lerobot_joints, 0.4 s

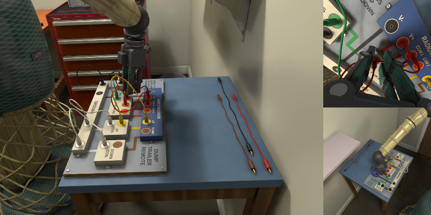R joints 125 21 53 119 118 66 30, 562 -13 71, -12 -13 -98, 75 -67 0, 20. Torso joints 513. Camera 850 -690 493, -21 79 -58, 97 23 -3
{"j1.pos": 125.2, "j2.pos": 21.1, "j3.pos": 53.3, "j4.pos": 119.1, "j5.pos": 117.7, "j6.pos": 65.8, "j7.pos": 29.7, "grip.pos": 18, "t1.pos": 513.2}

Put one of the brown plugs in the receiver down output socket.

{"j1.pos": 133.5, "j2.pos": 28.6, "j3.pos": 54.0, "j4.pos": 122.2, "j5.pos": 115.6, "j6.pos": 59.7, "j7.pos": 40.4, "grip.pos": 18, "t1.pos": 513.2}
